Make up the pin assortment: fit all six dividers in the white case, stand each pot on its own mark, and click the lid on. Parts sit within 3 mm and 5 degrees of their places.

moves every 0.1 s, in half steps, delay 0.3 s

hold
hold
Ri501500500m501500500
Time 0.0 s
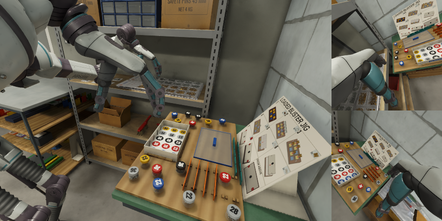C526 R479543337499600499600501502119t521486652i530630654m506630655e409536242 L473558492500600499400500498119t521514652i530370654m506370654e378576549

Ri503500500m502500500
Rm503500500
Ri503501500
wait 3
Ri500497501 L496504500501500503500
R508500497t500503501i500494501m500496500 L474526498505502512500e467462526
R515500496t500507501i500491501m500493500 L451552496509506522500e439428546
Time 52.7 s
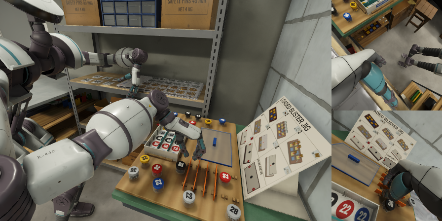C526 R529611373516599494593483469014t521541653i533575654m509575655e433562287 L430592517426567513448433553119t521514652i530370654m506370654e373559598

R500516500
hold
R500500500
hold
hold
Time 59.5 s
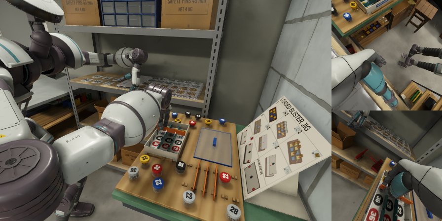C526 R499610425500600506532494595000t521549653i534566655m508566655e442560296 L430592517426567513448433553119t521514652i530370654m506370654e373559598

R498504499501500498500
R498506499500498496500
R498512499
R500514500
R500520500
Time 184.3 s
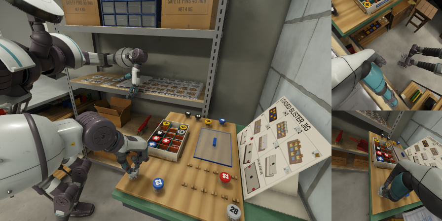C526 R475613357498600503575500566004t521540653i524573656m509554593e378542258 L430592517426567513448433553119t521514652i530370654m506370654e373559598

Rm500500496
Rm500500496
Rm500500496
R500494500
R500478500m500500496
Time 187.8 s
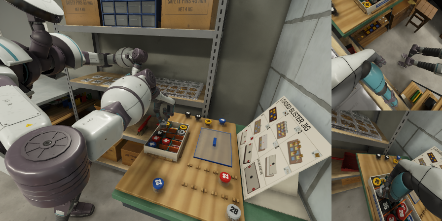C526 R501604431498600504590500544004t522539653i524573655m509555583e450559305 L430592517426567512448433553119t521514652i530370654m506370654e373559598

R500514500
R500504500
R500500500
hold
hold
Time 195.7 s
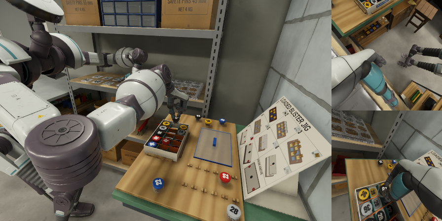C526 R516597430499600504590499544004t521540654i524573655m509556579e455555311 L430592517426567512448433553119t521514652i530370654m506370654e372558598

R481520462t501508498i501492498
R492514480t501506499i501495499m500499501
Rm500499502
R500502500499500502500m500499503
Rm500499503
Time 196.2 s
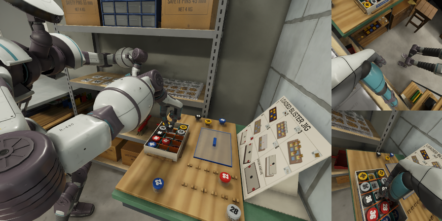C526 R509600415498600504590500544004t521540654i524573655m509556579e443555295 L430592517426567512448433553119t521514652i530370654m506370654e372559598

hold
R499510502
R499528502
R499542502
R500546500
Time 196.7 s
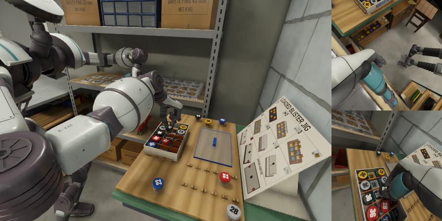C526 R509601415498600503590501544003t521541654i525574656m509554583e443555295 L430592517426567513448433553119t521514652i530370654m506370654e373559598

R501538498
R501530498
R500518500
hold
R500502500
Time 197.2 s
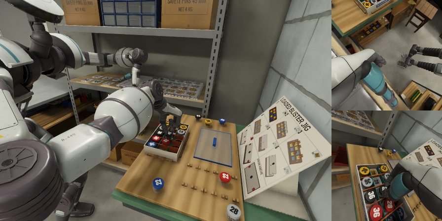C526 R509610415497600503590501544003t521541654i525574656m509554583e442560295 L430592517426567513448433553119t521514652i530370654m506370654e373559598

hold
hold
Rt500504498i500495498m500500502
Rt500501499i499499499m500500505
Rt500498499i499503499m500500508
Rt500498500i499505500m500500503
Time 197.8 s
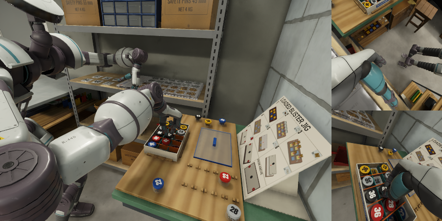C526 R509612415498600503590501544003t521541654i525574656m509554583e441561295 L430592517426567513448433553119t521514652i530370654m506370654e373559598

Rt500497500i499505500m500500503
Rt500498500m499500503
Rt500499500i500501500
hold
Rm500500501
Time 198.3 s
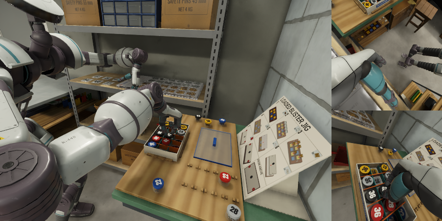C526 R509612415498600503590501544008t521538653i523578655m509554590e441561295 L430592517426567513448433553119t521514652i530370654m506370654e373559598

hold
R500498500
R500496500e503490499
R501484498
R501468494
R497456474
R494458441
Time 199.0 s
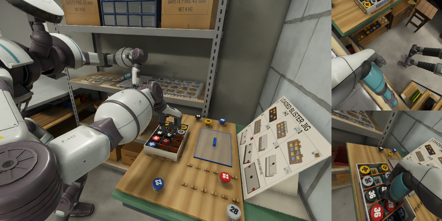C526 R509611415498600503590501544009t521537653i523579655m508554593e441561295 L430592517426567513448433553119t521514652i530370654m506370654e373559598

R493470411
R493486394e426474429
R493498389500500500500e420474431
R493500389e417474434
R492502391
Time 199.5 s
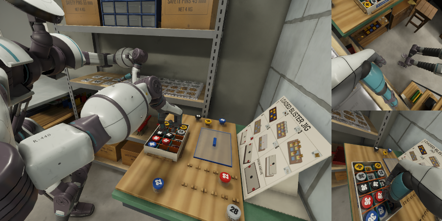C526 R508603402498600503590500544009t521537653i523579655m508554593e435556288 L430592517426567512448433553119t521514652i530370654m506370654e373559598

R493500389
R491500388
R491500388
R492500391
R494500396
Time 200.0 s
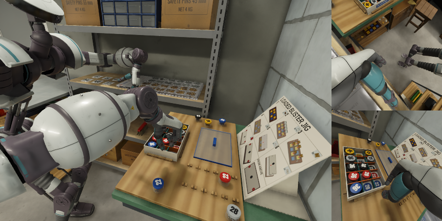C526 R505602374498600503590500544009t521537653i523579655m508554593e414550272 L430592517426567512448433553119t521514652i530370654m506370654e372559598

R494502405
R494502414
R495500428
R495500442
R498500463
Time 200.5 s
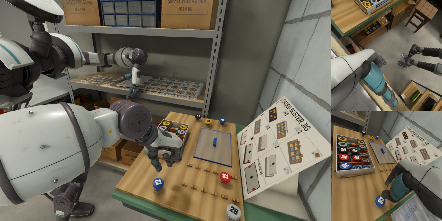C526 R503603348498600503590500544009t521537653i523579655m508554593e394546263 L430592517426567512448433553119t521514652i530370654m506370654e372559598

R499500484
R499500497
hold
hold
R493514514t500498500i499502500e503494499
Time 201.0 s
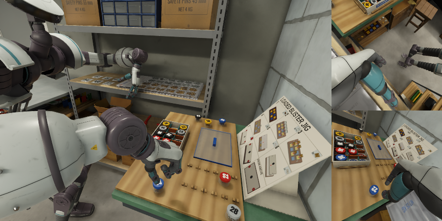C526 R502602338498600503590500544009t521537653i523579655m508554593e386543260 L430592517426567512448433553119t521514652i530370654m506370654e373559598

R486528529e504498500
R483538534i500501500
R487540530
R491538518
R496530509
R499518502
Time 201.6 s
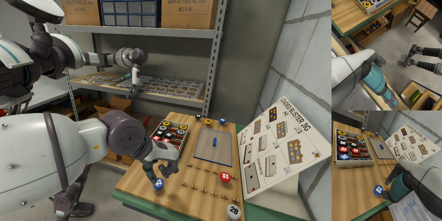C526 R500607342498600503590500544011t521536653i523580655m508554593e387543260 L430592517426567513448433553119t521514652i530370654m506370654e373559598

hold
hold
hold
Rt500504500i500496500
Rt500505500i500495500
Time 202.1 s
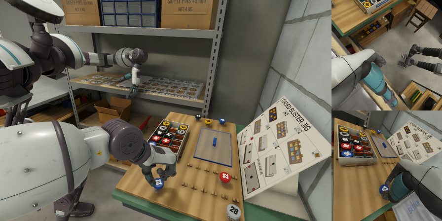C526 R499613345498600503590500544011t521535653i523580655m508554593e388545261 L430592517426567513448433553119t521514652i530370654m506370654e373559598

Ri500495500
Rt501505500i501494500
Rt501504500i501494500
Rt500499500i501493500
Rt500501499i500498499
Rt501505499i501495498m500500499
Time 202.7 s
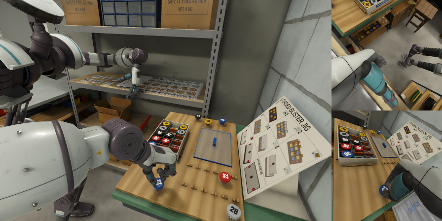C526 R499613345498600503590500544004t521540653i524575655m508554593e388545261 L430592517426567513448433553119t521514652i530370654m506370654e373559598

Rt501510498i501492497m500500496
Rt501512497i502490497
Rm500500496
Rm500500496
Rm500500496
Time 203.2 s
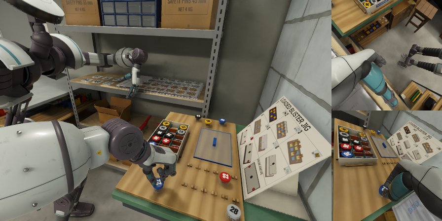C526 R499613345498600503590500544004t521539654i524573655m508554590e388545261 L430592517426567513448433553119t521514652i530370654m506370654e373559598

Rm500500496
R498494499
R500478500m500500496
R503454504t501509498i501491497
R504430511t501506498i500494498m500500496
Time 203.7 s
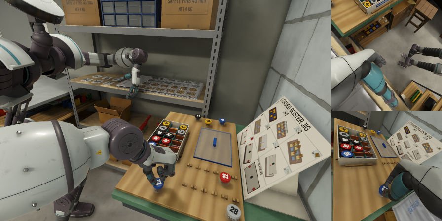C526 R499613345498600503590500544003t521540654i525573655m508554584e388545261 L430592517426567513448433553119t521514652i530370654m506370654e373559598

R510428534t501505499m500501499
R520444568m500501501
R530470596t501506499
R535490609m500500502
R536498607i501495499e598520546
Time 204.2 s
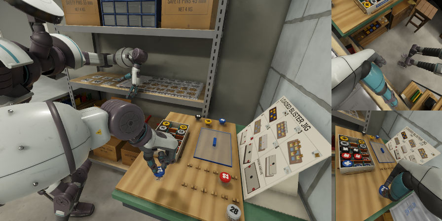C526 R500600349498600503590500544004t521539654i524573655m508555580e389543261 L430591517427567513448433553119t521514652i530370654m506370654e373559598

R531500603m500499502e590514547
R528500592e581512547
R522508580t501506498i501494498e570514544
R520512563t501505498i501495498
R515516546
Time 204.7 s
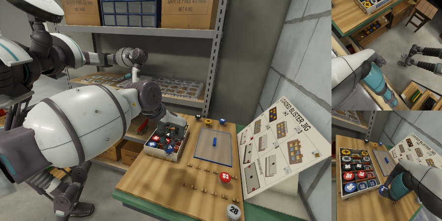C526 R509597375498600503590501544003t521540654i524573655m508555583e412548271 L430592517426567513448433553119t521514652i530370654m506370654e373559598

R507516526
R502510510
R499504502
hold
hold
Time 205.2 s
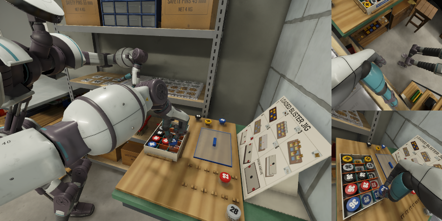C526 R513600387498600503590501544004t521540653i525573655m508554584e425551279 L430592517426567513448433553119t521514652i530370654m506370654e373559598

R502518501
R502536501
R500548500
R500542500
R500534500
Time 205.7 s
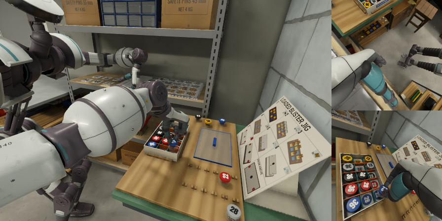C526 R513603387498600503590501544004t521539653i525573655m508554584e425552279 L430592517427567512448433553119t521514652i530370654m506370654e373559598

R500524500
R500514500
hold
hold
hold
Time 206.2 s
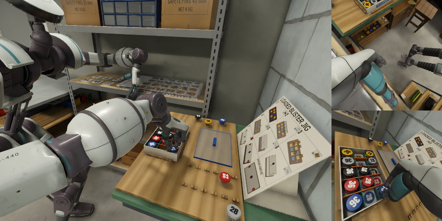C526 R513612387498600503590501544004t521539653i525573655m508554584e425556279 L430592517426567513448433553119t521514652i530370654m506370654e373559598

Ri500496499m500500501
Rt500502499i499500499m500500503
Rt500499500i499504500m500500506
Rt500498500i499505500m500500506
Rm500500506
Rm500500503
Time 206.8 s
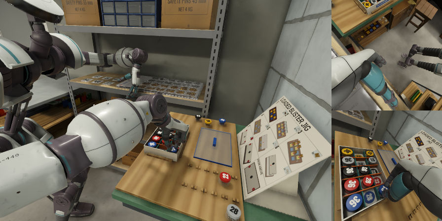C526 R513612387498600503590500544004t521540653i524574655m508554585e424556279 L430592517426567513448433553119t521514652i530370654m506370654e373559598

Rm500500502
hold
R500498500
hold
R500498500
R500496500
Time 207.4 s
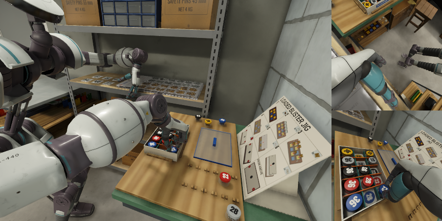C526 R513612387498600503590500544008t521538653i523579655m509554593e424556279 L430592517426567513448433553119t521514652i530370654m506370654e373559598

R501486498
R504468497
R521458486e504474497
R546458465
R570470445
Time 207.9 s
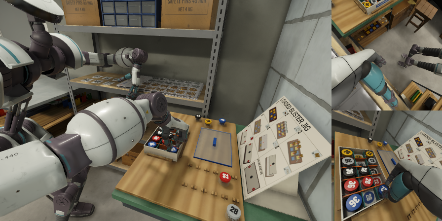C526 R513610387498600503590500544008t521538653i523579655m509554593e424556279 L430592517426567513448433553119t521514652i530370654m506370654e373559598

R580486437
R585498433
R585502433
R585502433
R587500434e520496514
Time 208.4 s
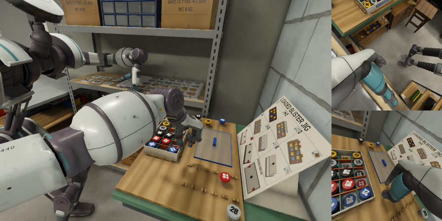C526 R527602376498600503590501544008t521538653i523579655m509554593e426552279 L430592517427567513448433553119t521514652i530370654m506370654e373559598

R585500433e524498519
R582500438e527500522
R573500443e525500521
R565500450e525500521
R555500456e521500520
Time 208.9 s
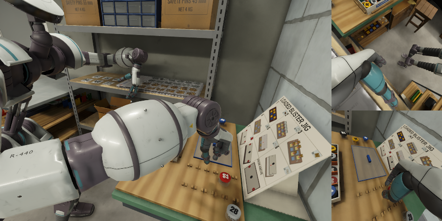C526 R548603359497600504590501544008t521538653i523579655m509554593e430552283 L430592517427567513448433553119t521514652i530370654m506370654e373559598

R544500466
R530500477
hold
hold
hold
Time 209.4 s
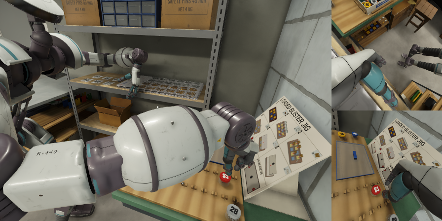C526 R562603347498600504590501544008t521538653i523579655m509554593e437552288 L430592517427567513448433553119t521514652i530370654m506370654e373559598

R500500500
R499504502t500498500i500501500
R493514514i500502500
R486528529
R483538534
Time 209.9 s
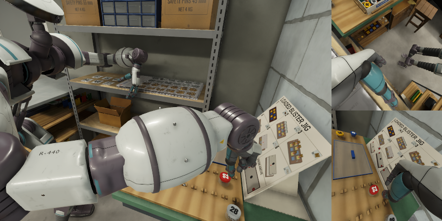C526 R563603346498600503590500544008t521538653i523579655m509554593e437552289 L430592517426567513448433553119t521514652i530370654m506370654e373559598

R486540529
R491536518
R496530507
R499516502
R500508500
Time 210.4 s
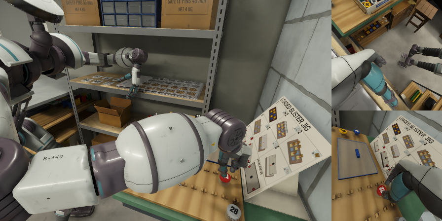C526 R560611353498600503590501544011t521536653i523580655m509554593e437555289 L430592517426567512448433553119t521514652i530370654m506370654e373559598

hold
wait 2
Rt500503500i500496500
Rt500505500i500494500
hold
Rt500504500i501493499
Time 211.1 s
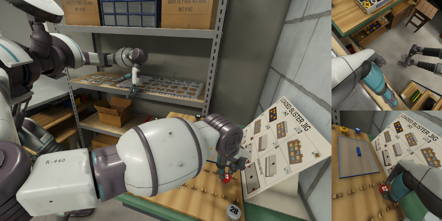C526 R560613353498600503590500544011t521536653i523580655m509554593e437557289 L430592517426567513448433553119t521514652i530370654m506370654e373559598

Rt500499500i501493499
Ri501494500
Rt500502499i500498499
Rt501506499i501496498m500500498
Rt501510498i501493497m500499496
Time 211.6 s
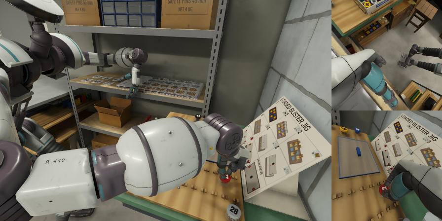C526 R560613353498600503590500544004t521539653i524573655m509554593e437557289 L430592517426567512448433553119t521514652i530370654m506370654e373559598

Rt501511497i501491497
Rm500500496
Rm500500496
Rm500500496
Rm500500496
